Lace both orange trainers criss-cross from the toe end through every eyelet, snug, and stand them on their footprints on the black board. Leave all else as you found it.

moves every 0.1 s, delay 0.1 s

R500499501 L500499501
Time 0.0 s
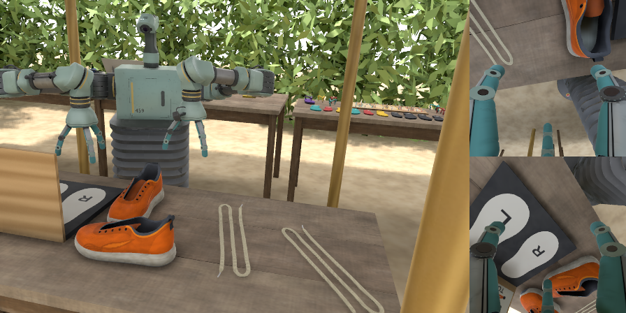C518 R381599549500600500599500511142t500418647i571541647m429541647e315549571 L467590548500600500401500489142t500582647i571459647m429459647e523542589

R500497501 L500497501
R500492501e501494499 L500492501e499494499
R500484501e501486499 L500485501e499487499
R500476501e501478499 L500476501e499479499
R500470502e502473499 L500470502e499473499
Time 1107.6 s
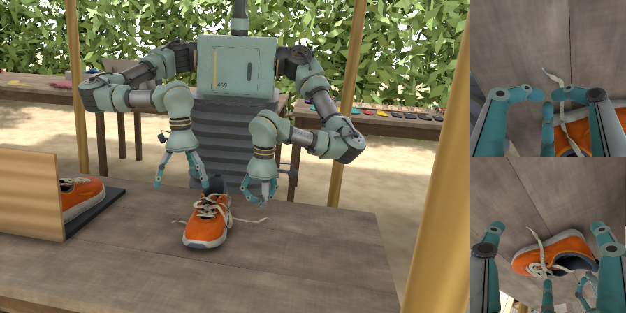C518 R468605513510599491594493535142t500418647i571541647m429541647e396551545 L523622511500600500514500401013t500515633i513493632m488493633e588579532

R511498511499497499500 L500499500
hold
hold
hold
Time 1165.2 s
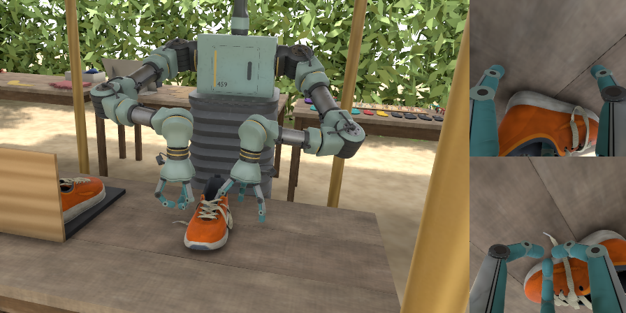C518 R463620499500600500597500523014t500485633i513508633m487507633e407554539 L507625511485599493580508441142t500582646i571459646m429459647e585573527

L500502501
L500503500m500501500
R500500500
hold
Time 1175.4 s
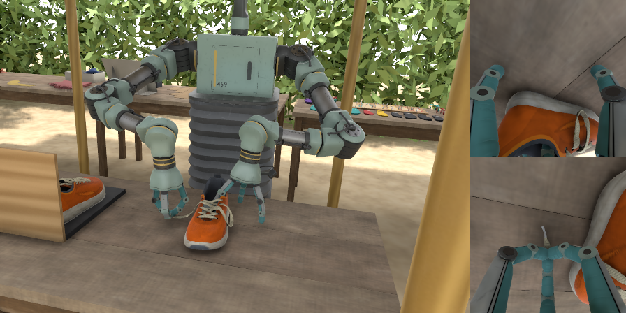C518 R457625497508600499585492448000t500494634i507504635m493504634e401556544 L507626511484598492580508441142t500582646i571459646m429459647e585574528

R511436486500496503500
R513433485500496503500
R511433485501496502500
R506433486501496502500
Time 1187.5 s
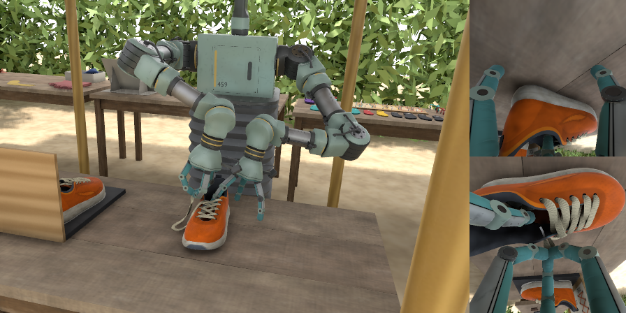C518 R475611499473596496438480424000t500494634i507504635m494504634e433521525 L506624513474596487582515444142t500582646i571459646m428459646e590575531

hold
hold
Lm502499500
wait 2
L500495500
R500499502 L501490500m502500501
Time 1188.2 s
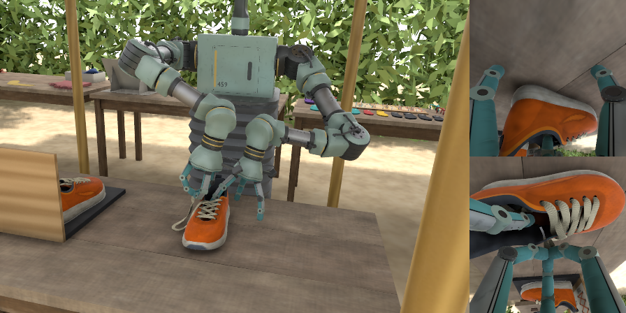C518 R475612499473596496438480424000t500494634i507504635m494504634e434521525 L506624513474596487582515444142t500582646i571459646m429458646e590575531

L502486499
L502484499
L501485499
L501485500m502501501
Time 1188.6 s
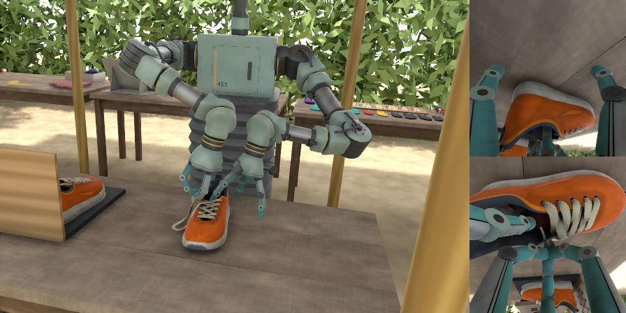C518 R475612499473596496438479424000t500494634i507504635m494504634e434521525 L506621512474596487582515444142t500582646i571459646m429458646e590573530

L503485505
L507483511500500499500m500501500
R500499501 L513476518502500496500
L516469524505499492500m499500499
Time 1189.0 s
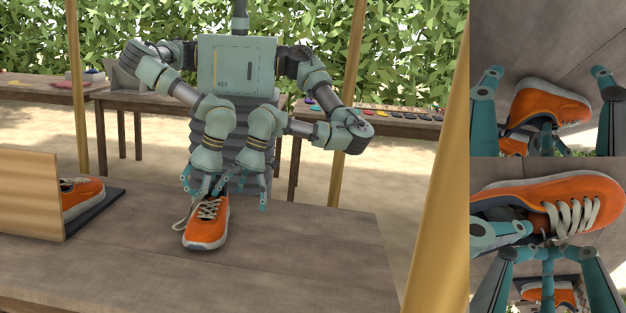C518 R475612499473596496438480424000t500494634i507504635m494504634e434521524 L507616513474596487582515444142t500582646i571459646m430459647e591570528

R501500501 L509466533507495489500
R502501501 L498467540508491488500e470458468
R502502501 L483472543507490489500m499500500
R503502501 L475478539505492491500
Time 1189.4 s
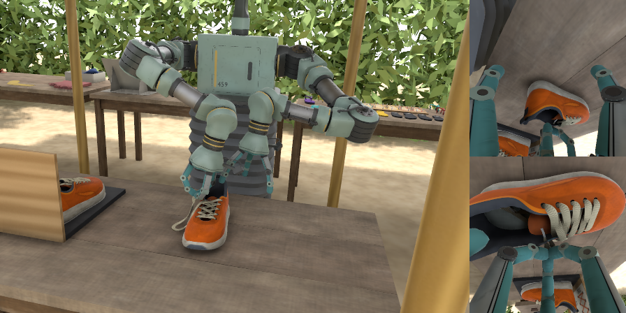C518 R476612499473596496438479424000t500494634i507504635m494504634e434522524 L511606523484598492585509449142t500582646i571459646m430459646e589557521

L479486527
L488493514
L497497505501499499500
hold
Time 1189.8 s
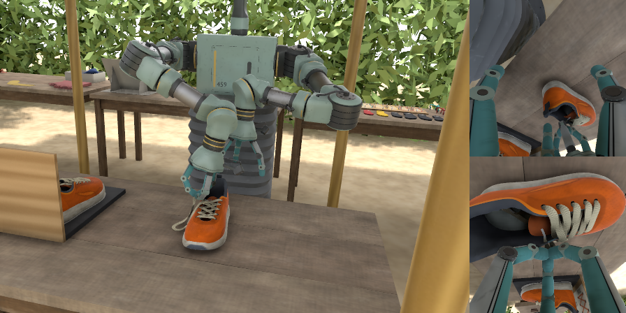C518 R476612499473596496438480424000t500494634i507504635m494504634e435522524 L505600533493600495589504455142t500582646i571459646m429459646e575548513

hold
hold
R501500501t500508494i488493490
R500498501t500504496i492495493m507495493
Rt500496498i500500496m499500496
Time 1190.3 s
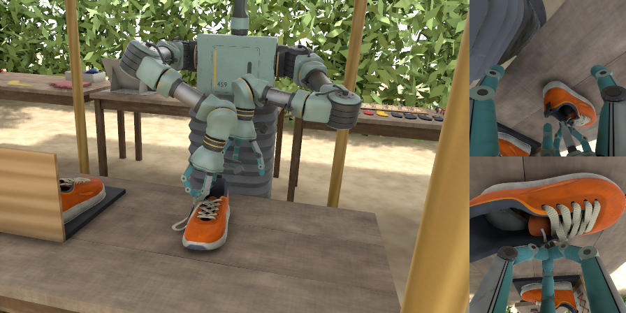C518 R476612499473596496438480424000t500494634i507504635m494504634e435522524 L505600533493600495590504456142t500582646i571459646m429459646e575548513

Rt500491499i506503498m494503498
Rt500491500i506504499m493504499
R499497502t500492501 L500499502
R498495501t500494501
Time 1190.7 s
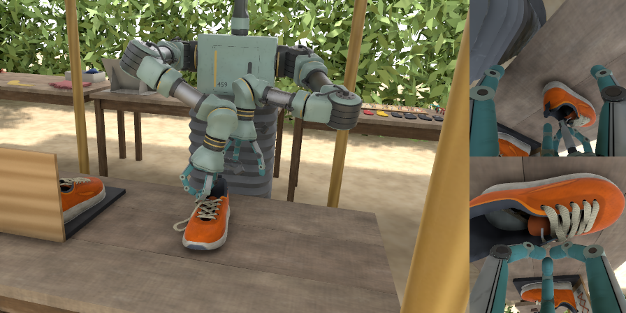C518 R477612499473596496438480424010t500487632i511507632m488507632e435522524 L505600533493600495590504456142t500582646i571459646m429459646e575548513

R497492501m499501500
R497490500t500499500
R497488500t500502500
R495484499
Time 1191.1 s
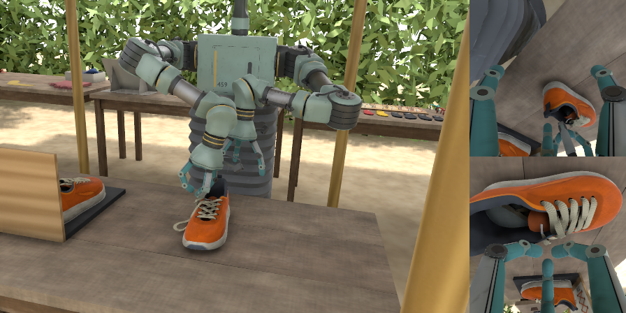C518 R476610499473596496438480424016t500483632i513508633m487508632e434520524 L505600533493600495590504456142t500582646i571459646m429459646e575548513

R494479498
R493476497
R493476496
R495482498
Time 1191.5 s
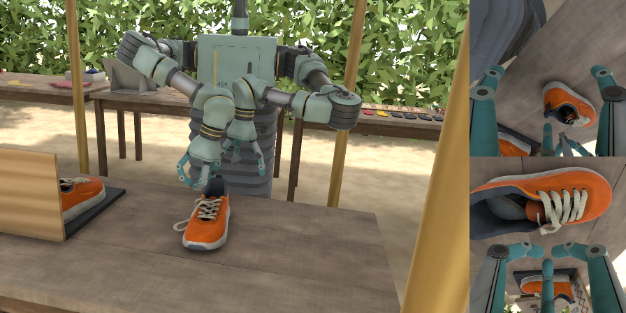C518 R474603498473596496438479424015t500485632i513508633m487508632e432516525 L505600533493600495590504456142t500582646i571459646m429459646e575548513

hold
hold
R499499501
hold
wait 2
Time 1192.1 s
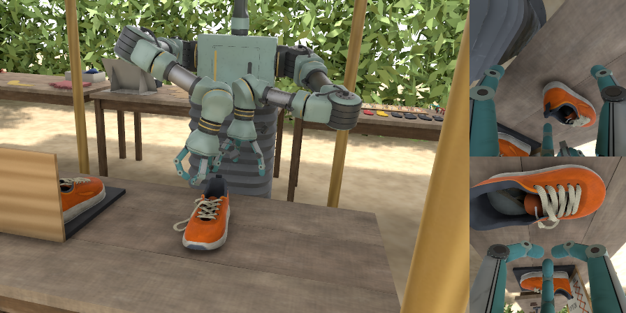C518 R473600497473596496438480424015t500485632i513508633m487508632e431513526 L505600533493600495590504456142t500582646i571459646m429459646e575548513

hold
R499499501
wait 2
Rt500492500i507504500m493504500
Rt500484501i515508500m486508501
Rt500482505i521512509m480512510
Rt500478513i520512513m480511513
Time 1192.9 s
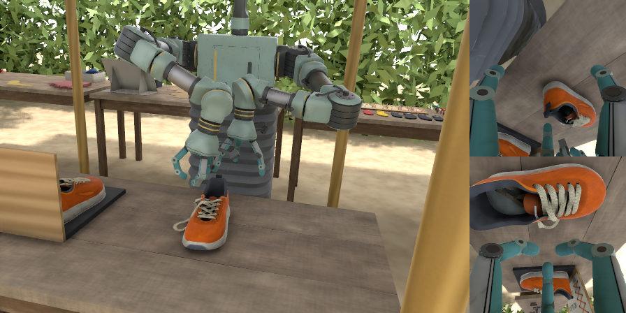C518 R473600497473596496438480424036t500473633i522513633m478513633e431513526 L505600533493600495590504456142t500582646i571459646m429459646e575548513

Rt500475512i522513511m478513511
Rt500471507i524514505m476514505
Rt500472502i525514502m475514502
Rt500475500i521512501m480512501
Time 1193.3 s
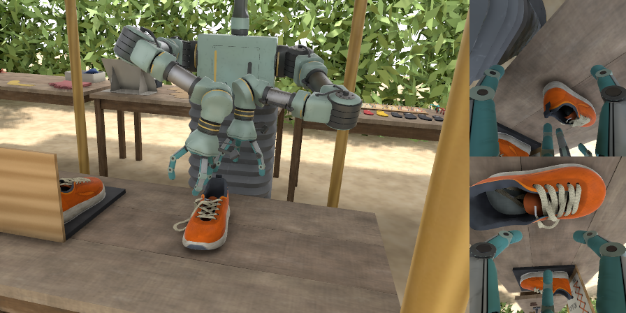C518 R473600497473596496438480424102t500441647i551529647m449529647e431513526 L505600533493600495590504456142t500582646i571459646m429459646e575548513

Rt500485500i516509499m484509499
Ri509505499m491505499
Rt500495500
R494498507502492500500e491506501 L506499491500500501500
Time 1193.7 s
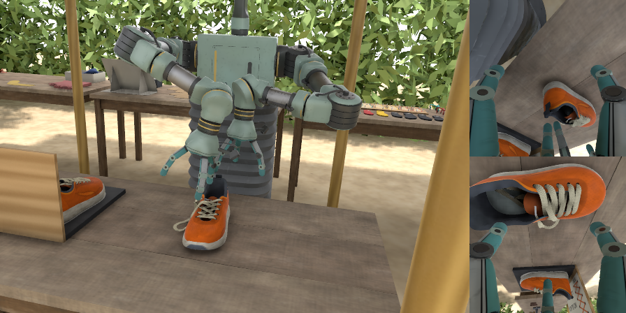C518 R473600497473596496438480424142t500421647i571541646m430541646e431513526 L505600533493600495590504456142t500582646i571459646m429459646e575548513

R485497517507479501500e479505504 L516499472501498503500
R479495528511466502500e471506506 L524499453502497505500
R480494536514459502500e471504507 L525500442503496506500
R491494539515457502500e483506504 L519500438503497507500
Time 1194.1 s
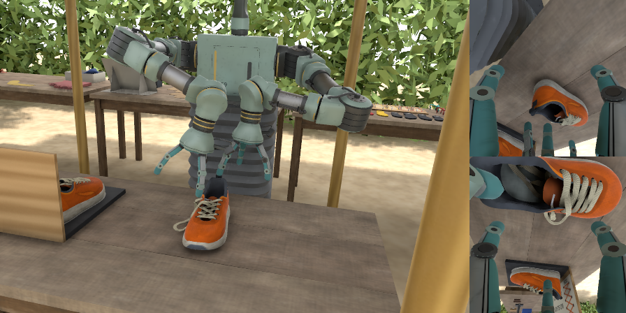C518 R468599503473596497459486410142t500417647i571541646m429541646e425514527 L510600523490599497590508458142t500582646i571459646m429459646e583550515

R504496539515457502500e497508500 L509500436503497507500
R519497535515457502500 L496499435502497507500
R529499530515457502500 L485500436502497506500
R536500524515457501500 L473500441502497506500e464509489
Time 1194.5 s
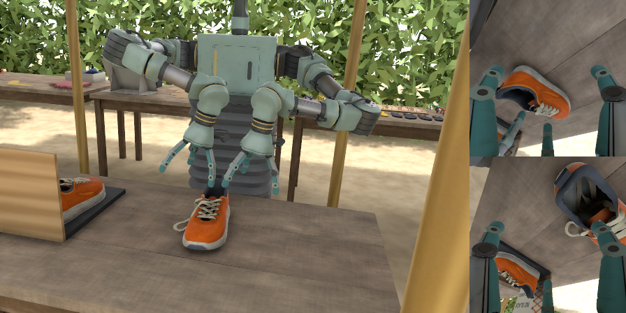C518 R470598515472596500509502400142t500417647i571541646m429541646e422515528 L512601501482598501591517462142t500582646i571459646m429459646e590553519

R539501521515457501500 L464500446502496506500e454509487
R541500517515457500500 L456499451502496506500
R541500516515457500500 L451499455502496506500
R534509511512465500500 L456507467502497505500
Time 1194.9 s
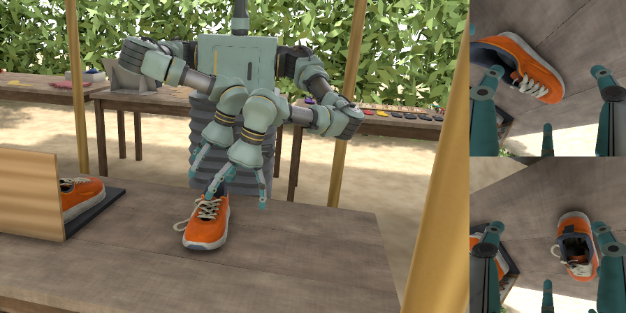C518 R484599521471596502556519419142t500417647i571541646m429541646e433519525 L500601482475597504591525466142t500582646i571459646m429459646e577556516

R519525507508478500500e516537499 L469523485
R505533502e503540501 L484532499
R499527501e496532502 L493527504499500501500
R497518501e498517501 L497517504
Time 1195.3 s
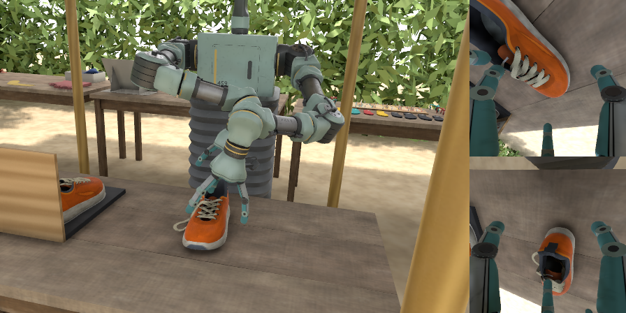C518 R490607523470595504574526438142t500417647i571541646m429541646e441529524 L490608476472596505591529469142t500582646i571459646m429459646e563558515

R498510501e498511501 L498510502
R499508501 L499508502
R499508501 L498508501
R499508501 L498507501
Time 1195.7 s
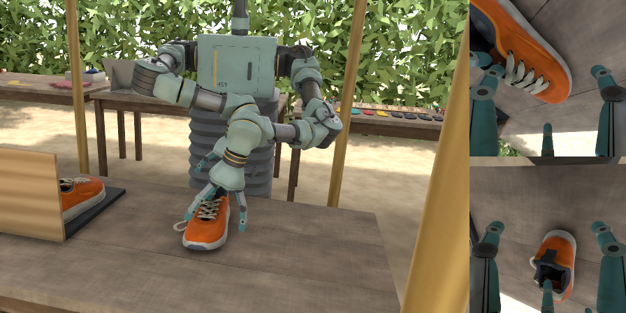C518 R490611523470595503574525438142t500417647i571541646m429541646e441533524 L490613477471596505590529469142t500582646i571459646m429459646e563562516

R498508502 L498507499
R498507501 L498506499
R497506501 L498506500
R497505501 L498505501
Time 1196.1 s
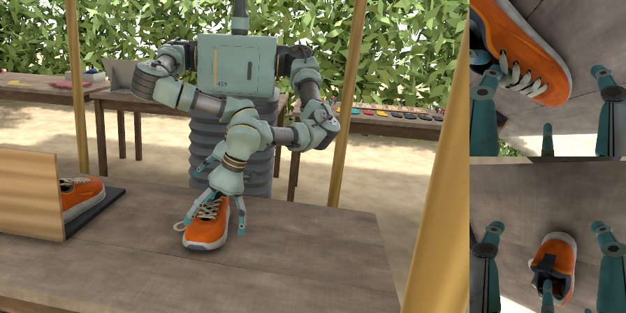C518 R489614523470595503574525438142t500417647i571541646m429541646e440536524 L489616476471596505590529469142t500582646i571459646m429459646e562564517

R497505501 L497505502
R498504502
L498502501
Rt500501500
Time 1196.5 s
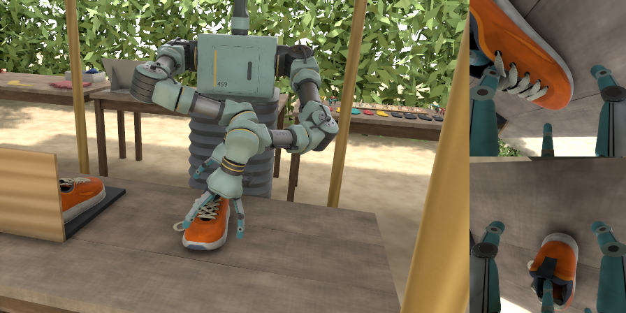C518 R489616523470595503574525438142t500417647i571541646m429541646e440538525 L488618476471596505590529468142t500582646i571459646m429459646e561565518

L500499501
hold
Rm500500501
R499498500
R499497499 L500497502
R499496498 L500495502
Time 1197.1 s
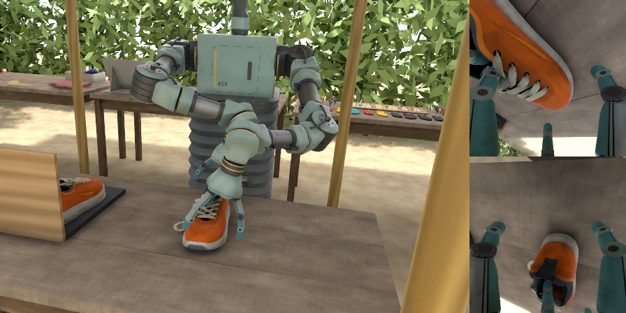C518 R489616523470595503574525438142t500418647i571541646m428541647e440538525 L488618476471596505590529468142t500582646i571459646m429459646e561565518

R499496498m501500500 L500494502
R499495498 L500494502
R499495498 L499495502
R499495498 L499495502
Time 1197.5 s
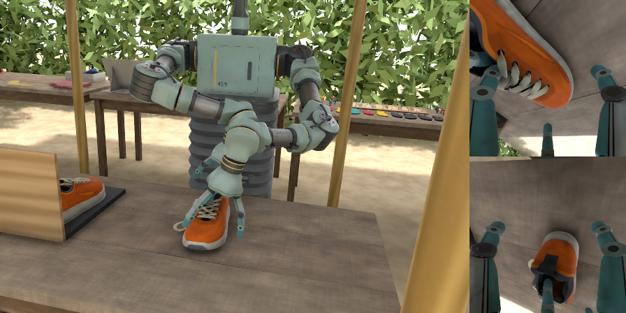C518 R488615522470595503574525438142t500418647i571541646m430541647e440537525 L488617477471596504590529469142t500582646i571459646m429459646e561565517

R499495498m499501499 L499495502
R499496497 L500496503
R499497496 L501497505
L501498505
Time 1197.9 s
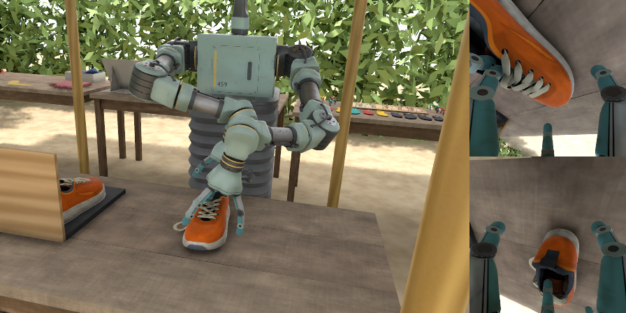C518 R488614521470595503574525438142t500418647i571541646m430541647e439536524 L488616477471596504590529468142t500582646i571459646m429459646e561564517

R500499498 L500498505
R500498499499500499500m497501498 L500497504500500499500i503500499
R500496500499500498500m496502498 L500495503500500498500
R501494501499500497500m495503498 L501494502500500497500i505499498
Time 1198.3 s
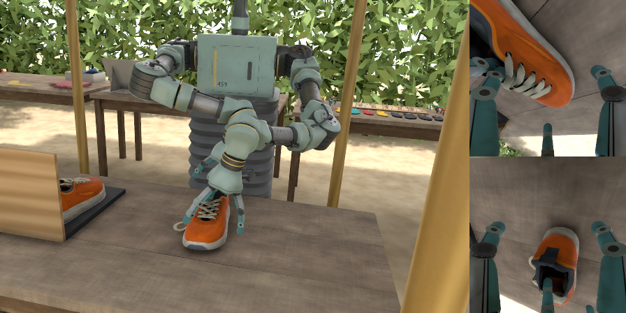C518 R488614520471596503574525438142t500418647i571541646m433539648e439536524 L489615478471596504591529469142t500582646i567460648m429459646e562564517

R501494501499500496500m494504498 L502494502500501496500i506499498
R502495501499500496500m494504497 L503494502499501496500i507499498
R503496501499500495500m493504497 L503495502499501495500
R503496501499500495500 L503495502499500495500i508499497
